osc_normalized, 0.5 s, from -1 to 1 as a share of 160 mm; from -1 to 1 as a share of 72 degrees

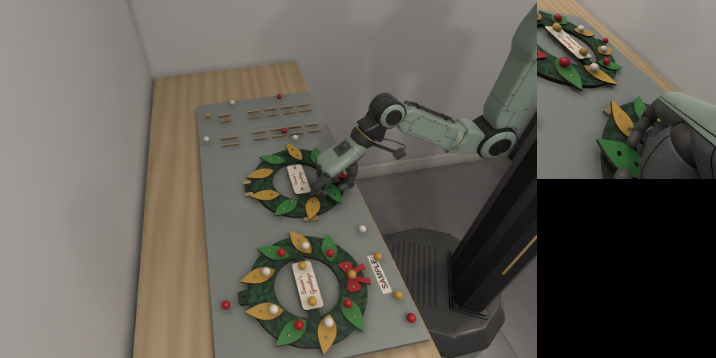R 459 231 896, 4 4 -100, 79 61 6, 18, tips 23 31 129, 23 82 131, 8 53 78, -14 50 70. Base. Camera 410 901 1636, 23 -65 -72, -95 -30 -3

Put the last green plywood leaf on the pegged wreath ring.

[0.000, 0.000, -0.052, 0.000, 0.000, 0.000, 0.96, 0.000, 0.000, 0.000, 0.000, 0.000, 0.000, 0.000, 0.000, 0.000, 0.000, 0.000, 0.000, 0.000, 0.000, 0.000]
